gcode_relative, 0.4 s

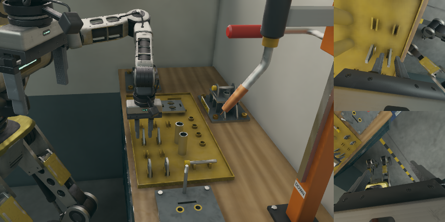R 350 -257 396, 0 0 -100, 0 -100 0, 110. L 388 165 45, 0 0 -100, -90 -44 0, 30. Base. Camera 683 -681 653, -22 84 -50, 96 27 4

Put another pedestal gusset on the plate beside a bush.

T2 G91 G1 X0.0 Y0.0 Z-3.3 A0.0 B0.0 C0.0 S0.2
